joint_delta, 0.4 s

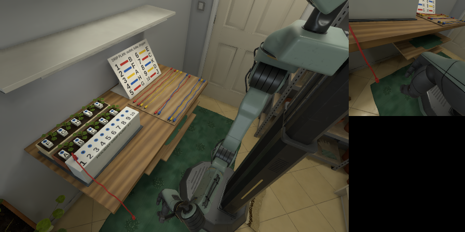R joints -85 14 88 -39 -111 137, 271 458 723, 28 31 -91, 58 -81 -10, 14, tips 19 33 148, 21 80 150, 7 52 89, -13 48 80. Torso joints 571. Base. Camera 159 675 1613, 27 -64 -72, -88 -47 9

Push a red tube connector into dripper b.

R502507424519540544501t500500500i500500500m500500499r500500500 B500500500
